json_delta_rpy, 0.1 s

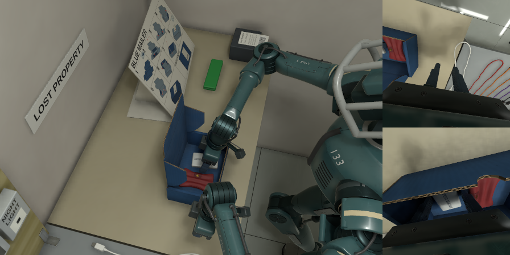R 462 -59 18, 24 -1 -97, -1 100 -1, 70. L 416 225 138, 21 0 -98, 0 100 0, 30. Base. Camera 332 637 1150, 15 -58 -80, -97 -25 0

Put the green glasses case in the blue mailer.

{"right": {"position": {"x": 0.1, "y": 0.1, "z": 10.5}}}
